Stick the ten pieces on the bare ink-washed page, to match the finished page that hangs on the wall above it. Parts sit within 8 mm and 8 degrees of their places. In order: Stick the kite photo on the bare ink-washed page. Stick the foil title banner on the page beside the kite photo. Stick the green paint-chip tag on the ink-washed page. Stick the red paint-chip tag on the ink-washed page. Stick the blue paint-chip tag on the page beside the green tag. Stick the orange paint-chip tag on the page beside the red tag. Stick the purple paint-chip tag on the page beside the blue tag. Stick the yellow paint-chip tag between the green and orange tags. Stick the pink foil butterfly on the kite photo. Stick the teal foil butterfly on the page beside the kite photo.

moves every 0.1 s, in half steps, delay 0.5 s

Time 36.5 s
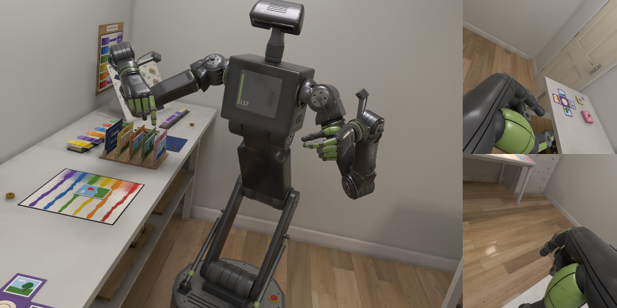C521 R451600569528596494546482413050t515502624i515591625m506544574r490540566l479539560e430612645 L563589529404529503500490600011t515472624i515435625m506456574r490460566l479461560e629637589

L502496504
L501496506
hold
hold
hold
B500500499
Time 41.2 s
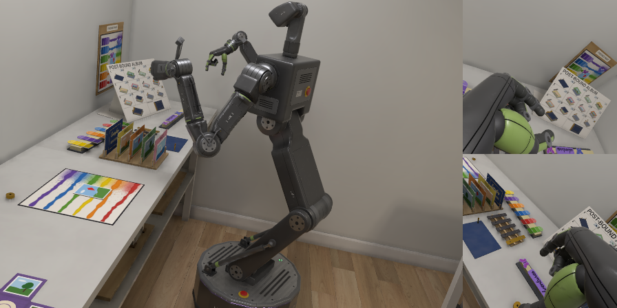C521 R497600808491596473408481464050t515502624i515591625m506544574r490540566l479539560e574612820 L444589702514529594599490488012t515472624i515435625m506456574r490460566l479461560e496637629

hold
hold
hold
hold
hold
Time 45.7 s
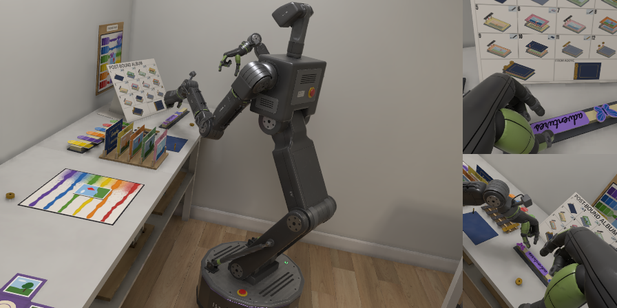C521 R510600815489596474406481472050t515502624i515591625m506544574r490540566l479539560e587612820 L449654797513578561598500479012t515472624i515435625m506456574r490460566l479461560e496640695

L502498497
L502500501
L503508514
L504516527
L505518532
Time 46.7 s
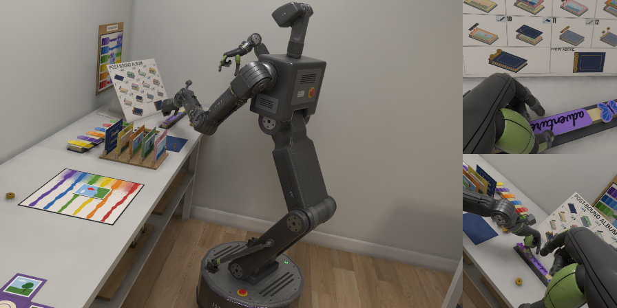C521 R510600815489596474406481472050t515502624i515591625m506544574r490540566l479539560e587612820 L447666804514578561598499478012t515472624i515435625m506456574r490460566l479461560e494637699

hold
hold
hold
L501500496t500495500
L502498497
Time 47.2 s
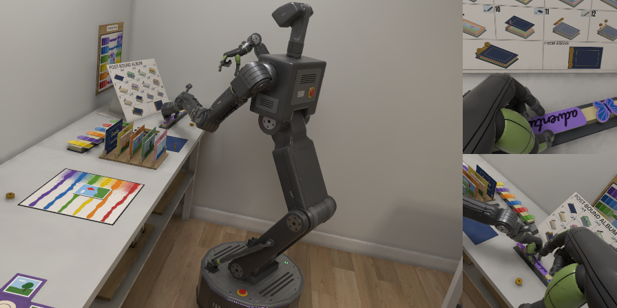C521 R510600815489596473406481472050t515502624i515591625m506544574r490540566l479539560e587612820 L447671808513578562598500479012t515472624i515435625m506456574r490460566l479461560e495636702

L502498497
Lt500495500
L501498496t500495500
Lt499496500
Lt499495500
Lt499496498i500504499
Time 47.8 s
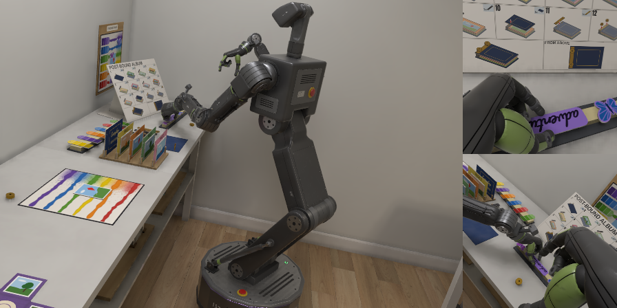C521 R510600815489596473406481472050t515502624i515591625m506544574r490540566l479539560e587612820 L447671809513577562598500479011t515471624i515434625m506456574r490460566l479461560e495636702

Lt500490496i502510497m500500497r500500498l500500498
Lt500484494i502516495r500500497l501500497
Lt500483494m500500497
Lm500500497r500500497l501499497
L499498497m500500497r500500497
L499492497m500500497l500500498
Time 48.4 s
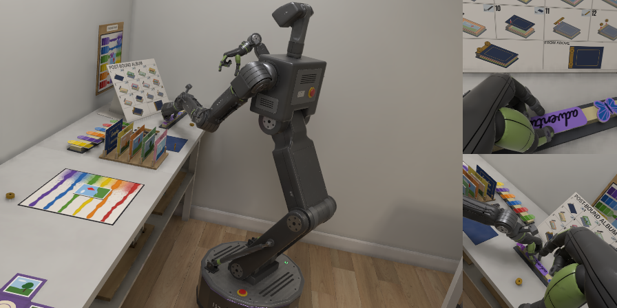C521 R510600815489596473406481472050t515502624i515591625m506544574r490540566l479539560e587612820 L447671808513578562598500479006t516467625i515435625m506456574r490460566l479461560e495636702

L499486497m500500497r500500497l500500498
L499474497t501485495i502512496m500500497l500500498
L502466497500498500500t501491497i501507498m500500497r500499497l500499498
L501452491500488500500t501493498i501505499m500500497l500499498
L500440486500474500500m500499498e497496505
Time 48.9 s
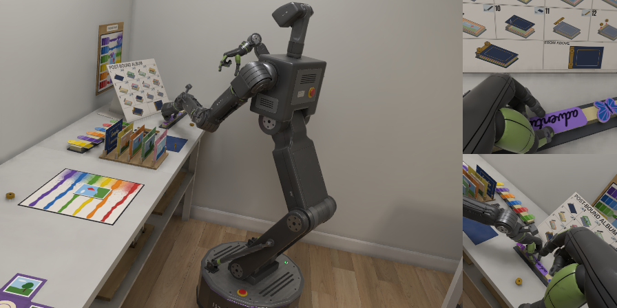C521 R510600815489596473406481472050t515502624i515591625m506544574r490540566l479539560e587612820 L447671808513578562598500479006t516468624i515437625m506456569r490460561l479460555e495636702

L495434475500466500500t501492498i501507498r499499499l500499499e484490499
L490434464500464500500t501491497i501509497m500499499l500499499e475486495
L488440453500462500500t501489497i502510497r499499499e477488492
L487444448500464500500t501487496i502512496r500499499e477486492
L483448440500464500500t501485495i502514495e481490492
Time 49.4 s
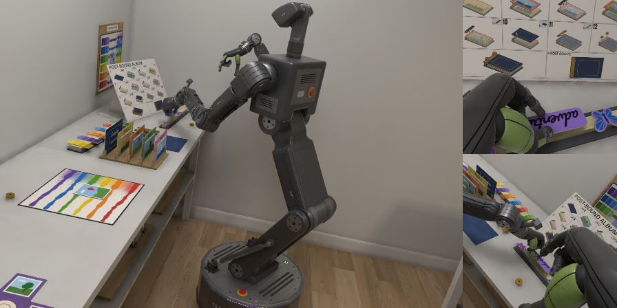C521 R510600815489596473406481472050t515502624i515591625m506544574r490540566l479539560e587612820 L446663807509578562599500485006t515466624i515436625m506456564r490459558l479459552e495636702

L479454435498464499500t502484495i502515495r500499499e497500498
L477460427498464499500t501484494e504506498
L475462420500462500500
L470468412500462500500
L468472408498464499500
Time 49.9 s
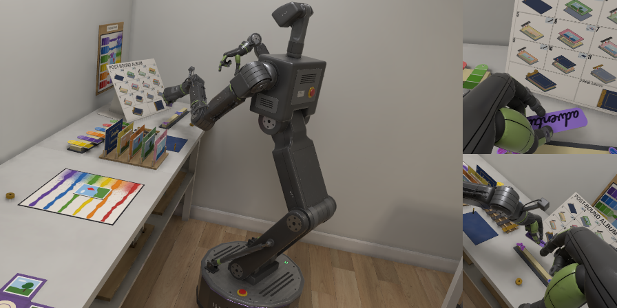C521 R510600815489596473406481472050t515502624i515591625m506544574r490540566l479539560e587612820 L442645795485577562597500523006t515466624i516436625m506455563r490458556l478458551e489634699

L464476403498464499500
L464480400500464500500e486502471
L465486399500466500500e485502465
L465488402500468500500e485502465
L465492402498470499500e488502465
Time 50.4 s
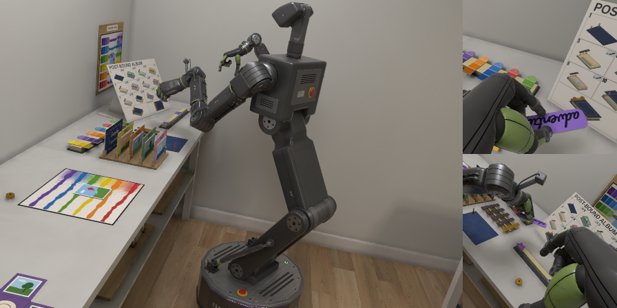C521 R510600815489596473406481472050t515502624i515591625m506544574r490540566l479539560e587612820 L434636774466577553584500554006t514466624i516436625m506455563r490457556l478458551e489635696

L468496411498472499500t502487496i501513496e489502466
L481496446500484500500t501492498i500508498m500500499
L493496481500494500500t501494498i500506498
L501498496
Lm500500501
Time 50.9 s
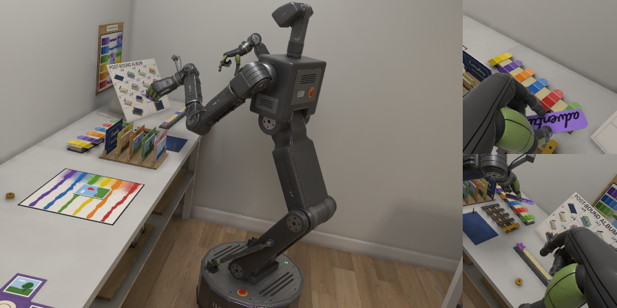C521 R510600815489596473406481472050t515502624i515591625m506544574r490540566l479539560e587612820 L423633747452578540564500577006t514466624i516436625m506455563r490457556l478458551e485636686

hold
B503498505
B507496515
B513493526
B519490536
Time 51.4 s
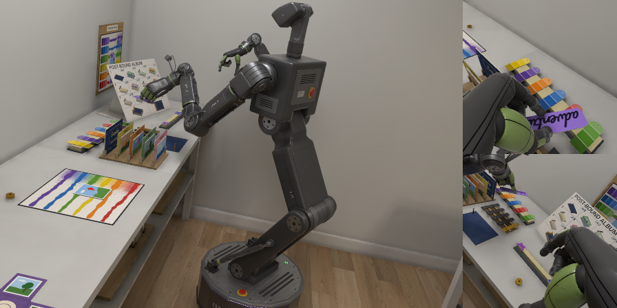C521 R510600815489596473406481472050t515502624i515591625m506544574r490540566l479539560e587612820 L420632740449578537558500581006t515466624i515436625m506455562r490457556l478458551e484636683

B524487545
B528485555
B531483562
B535481568
L502498497 B538480573
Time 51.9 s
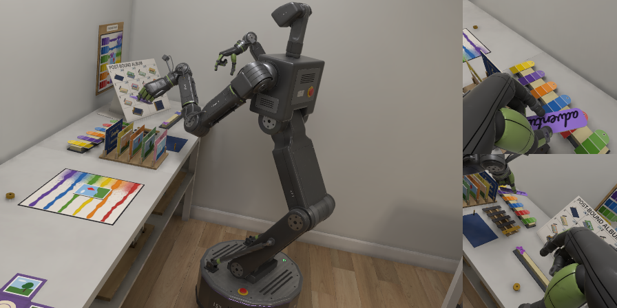C521 R500600814491596473408481466050t515502624i515591625m506544574r490540566l479539560e577612826 L416632734446578533552500585006t515466624i515436625m506455563r490457556l478458551e484636683

B540480577
B542480580
B542479580
B542479580
B540479578
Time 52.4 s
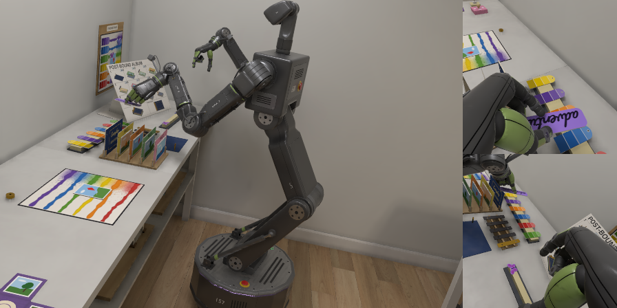C521 R471600813496596472417481448050t515502624i515591625m506544574r490540566l479539560e549612838 L406632717441578521533500594006t515466624i515436625m506455563r490457556l478458551e483636680

B538480575
B536482570
B533483564
B529485556
B525487549
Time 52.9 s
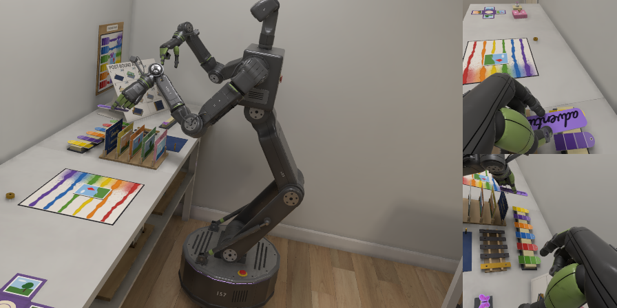C521 R428600797506596472438481424050t515502624i515591625m506544574r490540566l479539560e489612846 L397632685437578501502500600006t515466624i515436625m506455563r490457556l478458551e482636675

B520489540
B515491529
B509494518
B504498508
hold
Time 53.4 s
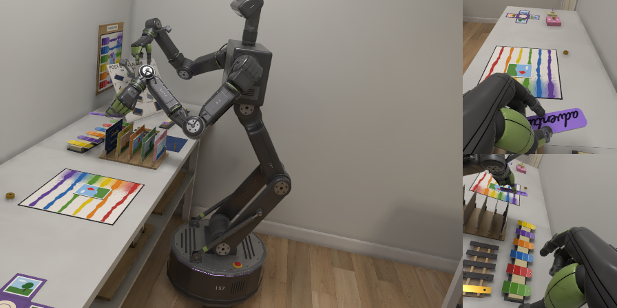C521 R404600780512596474456482412050t515502624i515591625m506544574r490540566l479539560e456612841 L397632664438578488480500598006t515466624i515436625m506455563r490457556l478458551e483637672

hold
hold
hold
hold
hold
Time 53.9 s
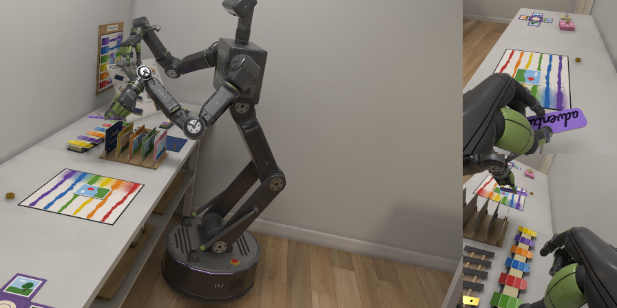C521 R397600772514596475463481409050t515502624i515591625m506544574r490540566l479539560e441612836 L399632656439578483473500596006t515466624i515436625m506455563r490457556l478458551e483637670

hold
hold
L523500462500486500500
L545502427500474500500
L554504409500468500500e519510493
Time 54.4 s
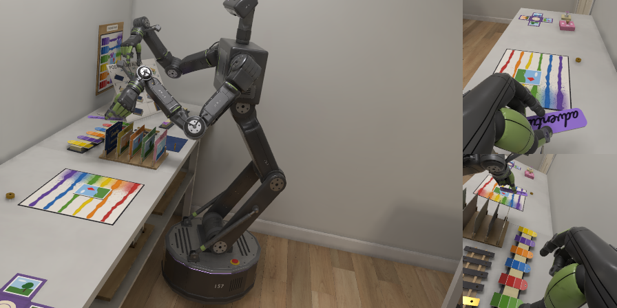C521 R396600772514596475463481409050t515502624i515591625m506544574r490540566l479539560e441612836 L399633656440578483473500596006t515466624i515436625m506455563r490457556l478458551e483636670

L556508407500464500500e513518521
L556514407500462500500t501492498i501507498r500500501e506518531
L553518411500460500500t501491498i501509498e501512527
L552526412498458499500t501489497i501510497e496504517
L551532414498456499500t502487496i502512496r500500499
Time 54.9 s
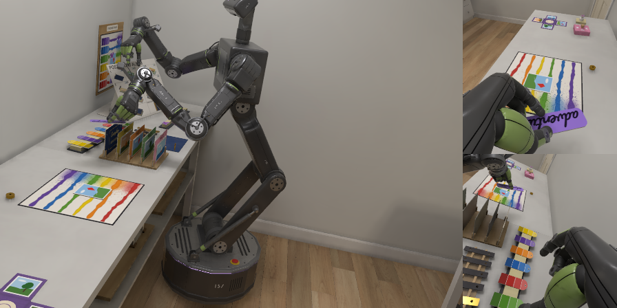C521 R397600772514596475463481409050t515502624i515591625m506544574r490540566l479539560e441612836 L406633643443578474458500591006t515466624i515436625m506455563r490457556l478458551e486638668

L550540416500454500500t502486495i502514496
L547546416499450502500t502484494i503516495
L543558423500448500500t502486495i502514496m500500499e473480496
L539566432500448500500t502484495i502516495e462472499
L530576448500448500500e457464492
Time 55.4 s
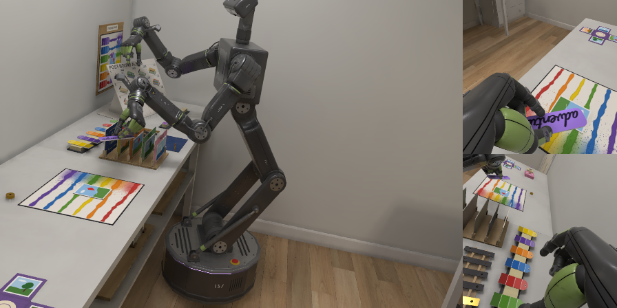C521 R397600772514596475463481409050t515502624i515591625m506544574r490540566l479539560e441612836 L420639618457578455428500569006t515466624i515436625m506455563r490457557l478458551e487640673

L521576461500452500500
L514568476500458500500
L508556488502468501500
L504532498502482501500
hold
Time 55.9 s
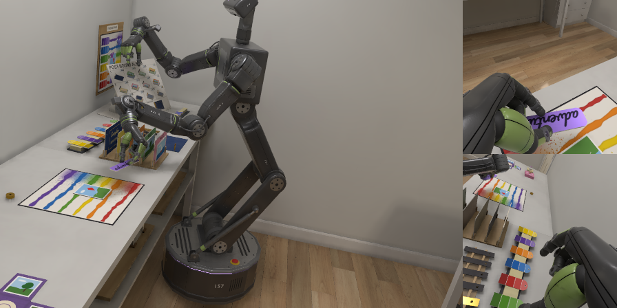C521 R397600772514596475463481409050t515502624i515591625m506544574r490540566l479539560e441612836 L431654599479578441406500534006t515466624i515436625m506455562r490457556l478458551e482636671

L503498502t501487496i502513496r500499500
Lt501492498i501508498
Lt501494498i501506498m500500501
hold
L502498504
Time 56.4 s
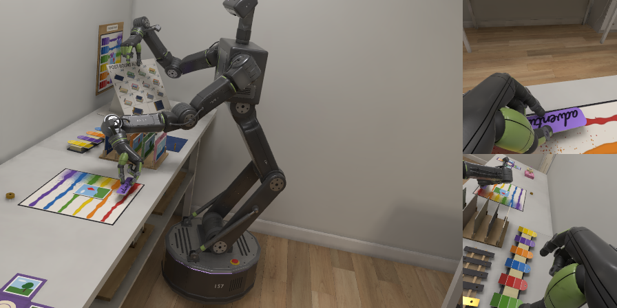C521 R397600772514596475463482409050t515502624i515591625m506544574r490540566l479539560e441612836 L433668593496578437400500506005t515466624i515436625m506455562r490457556l478458551e472624667

hold
hold
hold
L506518506500506500500
L508536510500510500500
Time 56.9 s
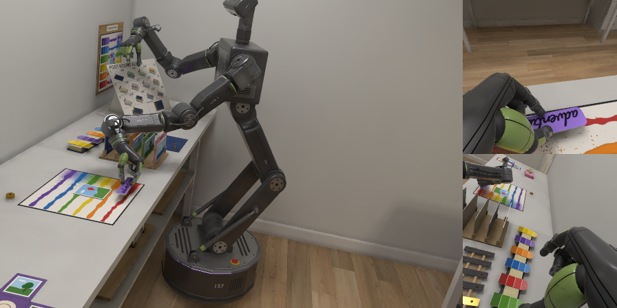C521 R397600772514596475463482409050t515502624i515591625m506544574r490540566l479539560e441612836 L433668594496578437400500506006t515466624i515436625m506455563r490457556l478458551e472625667

L508536510500508500500
L504524505
L502518504
L502514501
L502512501t500492497i501508498
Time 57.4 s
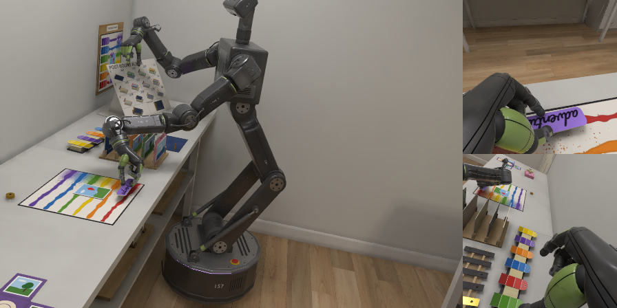C521 R397600772514596475463481409050t515502624i515591625m506544574r490540566l479539560e441612836 L434671595495578438400500509006t515466624i515436625m506455563r490457556l478458551e473626667

Lt500490497i501510498
Lt500488496i501512497
Lt500487496i501513496
Lt501486496i502514496
L503508499t500491497i501510497m500500502r500501502l500501501
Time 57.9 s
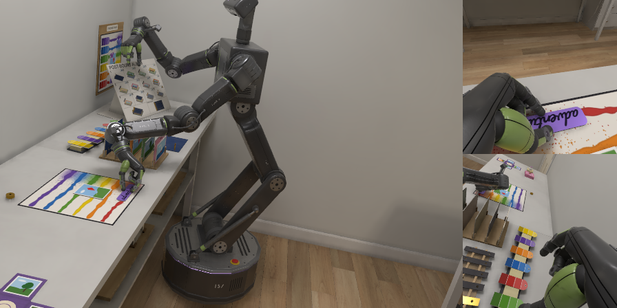C521 R397600772514596475463481409050t515502624i515591625m506544574r490540566l479539560e441612836 L434676596493577437401500511006t516466624i516436625m506455563r490457556l478458551e474628668

L503504499t500501499i500502499m500501504r500501503l501501503
Lt499508500i499497500m500502509r500502508l501503506
L500502500t499509501i499496501m500501505r500502507l501502507
L502490501t499509501i499495501
L500482500t499504500m500500502r500501503
L493482500501500506500t500501500i499498500m500500502l500500501
L483488500500500510500t500499500i500501500m500500502
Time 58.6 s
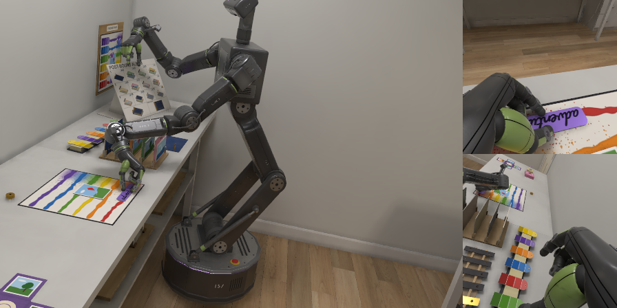C521 R397600772514596475463481409050t515502624i515591625m506544574r490540566l479539560e441612836 L434676596493577437401500511006t516466624i516436625m506455565r490458558l478459552e474628668

L482498502i500501500m500500502
L488504504
L496510502m500500502
L500514500
hold
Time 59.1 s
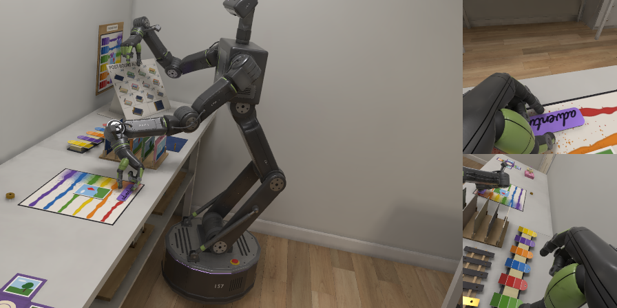C521 R397600772514596475463482409050t515502624i515591625m506544574r490540566l479539560e441612836 L432674595491578438401498511017t515475624i515431626m507457572r490460566l479461559e474628669

hold
hold
R508520488493502500500
R517544478484504499500 Li499500500
R528558473479506498500 Li498500500
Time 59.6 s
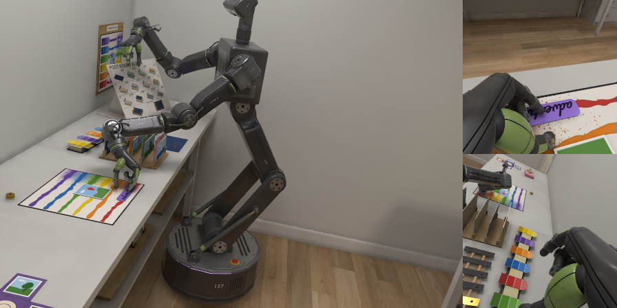C521 R397600772514596475463481409050t515502624i515591625m506544574r490540566l479539560e441612836 L430675596490577437401496511015t515474624i516432625m507457574r490460566l479461559e471624668

R532560474476508496500
R538560475476510496500
R541554479475512498500 L502510501i499499500
R543548483476512496500
R541538486479510495500
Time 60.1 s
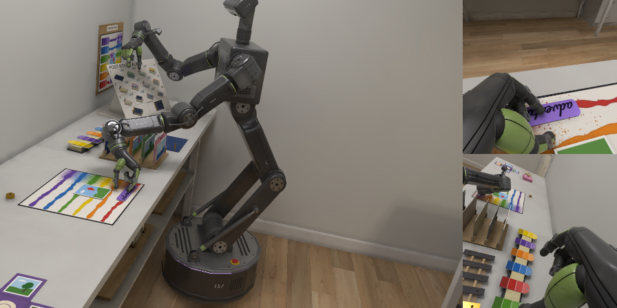C521 R399606769514594467461475412050t515502624i515591625m506544574r490540566l479539560e447621837 L430675596490577437401496511015t515474624i516432625m507457574r490460566l479461559e471624668

R527522492487506498500
Li498499501
hold
hold
hold
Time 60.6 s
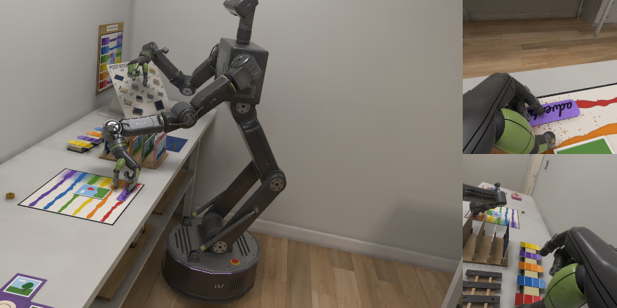C521 R408620764512585448452459422050t515502624i515591625m506544574r490540566l479539560e463635839 L430675595490577437401496511015t515474624i515432625m507457574r490460566l479461559e471624668

hold
R502498497
hold
R502498497 Li499499500
hold
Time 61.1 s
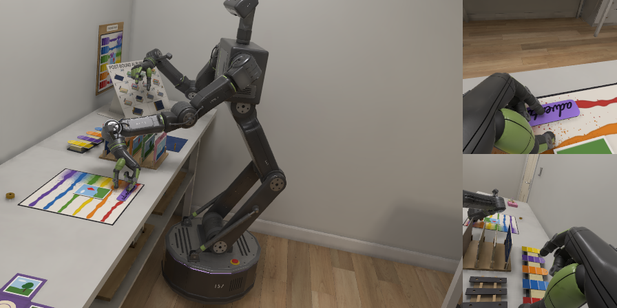C521 R411623763511581443450455426050t515502624i515591625m506544574r490540566l479539560e469639839 L430675595490577437401497511015t515474624i515432626m507457574r490460566l479461559e471624668

hold
L502496501502500497500
L502478501502502494500
R501498498 L501446498501504496500
L503422499501508498500i500500499
L502400501501514498500
L500388500501518498500
L495386497503520499500
L492388494503524499500i500500501e491490499
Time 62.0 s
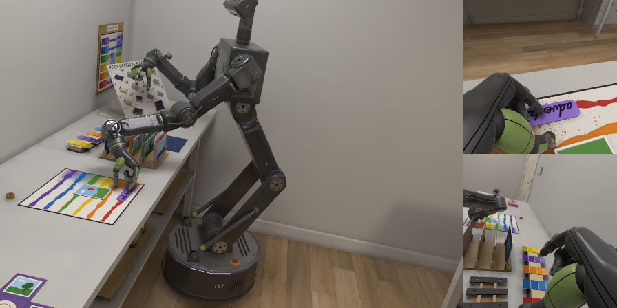C521 R411623762511581443450455426050t515502624i515591625m506544574r490540566l479539560e469639839 L429673596492578438401499511015t515474624i514432626m507457574r490460566l479461559e471624668

L486404493503530499500e487488501
L481426492503532499500
L487458494501522498500
hold
hold
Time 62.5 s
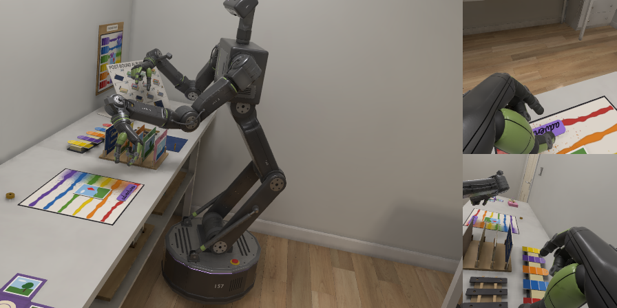C521 R411623762511581443450455426050t515502624i515591625m506544574r490540566l479539560e469639839 L428645595484579441404500526015t515474624i515432625m507457574r490460566l479461559e473627668

hold
L502498501
hold
B498500495
B494499487
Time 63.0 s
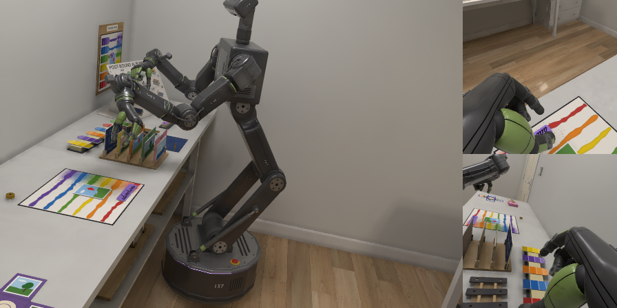C521 R411623762511581443450455426050t515502624i515591625m506544574r490540566l479539560e469639839 L425632594475581447410500543015t515474624i515432626m507457574r490460566l479461559e473626668

B489498477
B485497468
B481496460
B478495452
B474495444
B471495437
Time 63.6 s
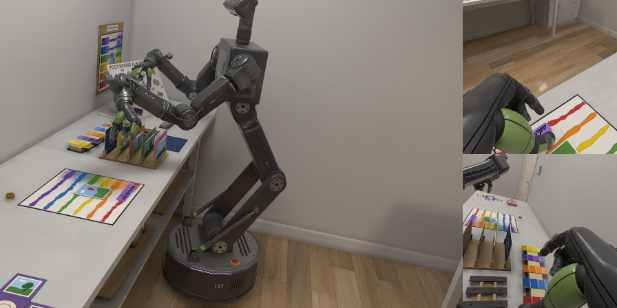C521 R412623765510582443448455427050t515502624i515591625m506544574r490540566l479539560e474639841 L422633597474581447411500545015t515474624i515432626m507457574r490460566l479461559e472626670

B469495431
B467495427
B464495423
B462494420
B462494418
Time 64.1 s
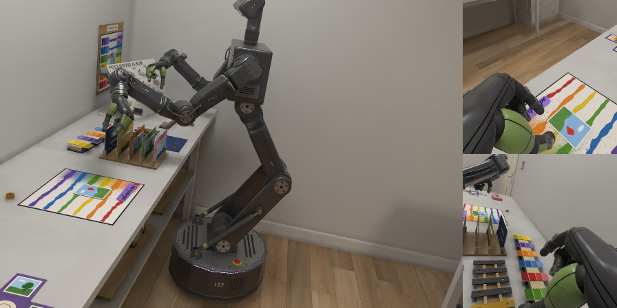C521 R425623786501581442438455436050t515502624i515591625m506544574r490540566l479539560e495639851 L409632618466581452419500558015t515474624i515432626m507457574r490460566l479461559e469626682

B462494417
B463495418
B463495419
B464495422
B466494426
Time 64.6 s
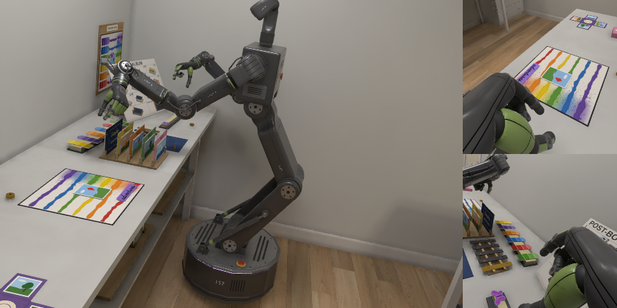C521 R459623820484581444421455458050t515502624i515591625m506544574r490540566l479539560e551639861 L393632665453581464440500580015t515474624i515432626m507457574r490460566l479461559e470626711

B468494431
B471495437
B473496443
B477496450
B481496458
